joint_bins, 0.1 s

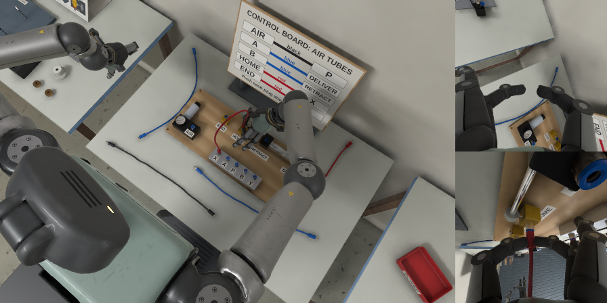R joints 75 7 -105 45 -60 39 -77, 561 28 67, -32 55 -77, -86 -50 1, 7, tips 0 -14 128, 23 77 145, 0 11 130, -23 78 145. L joints 77 87 -81 130 -74 -36 -74, 477 466 242, 50 28 -82, 83 -44 36, 17, tips 0 18 129, 23 -95 135, 0 -16 131, -23 -95 135. Torso joints 877. Base. Camera 176 -206 1182, 23 19 -95, 60 -80 -1

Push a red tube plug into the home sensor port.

128 128 128 128 128 128 128 0 128 126 130 128 127 129 128 132 131 128 126 128 128 128 128 128 128 128 128 34 128 128 128 128 128 128 128 128 128 128 128 128 128 128 128 128
